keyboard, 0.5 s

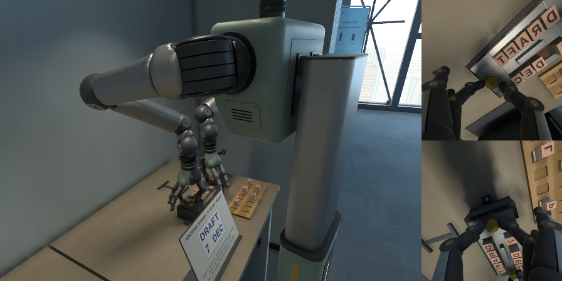R -14 560 918, 0 100 0, 72 0 -69, 24, tips 0 -21 145, 23 80 144, 0 20 146, -23 82 144. L -92 556 766, 0 100 0, 96 0 27, 24, tips 0 21 145, 23 -81 144, 0 -20 147, -23 -78 145. Base. Camera 1423, -1 37 93, 100 3 0

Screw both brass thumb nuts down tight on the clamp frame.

R> a2 r5 q55 z5 thumb 0 -3 0 index 0 5 -3 middle 0 4 1 ring 0 6 -3 L> r1 w1 q59 z5 thumb 0 3 0 index 0 -17 -11 middle 0 -3 0 ring 0 -17 -9
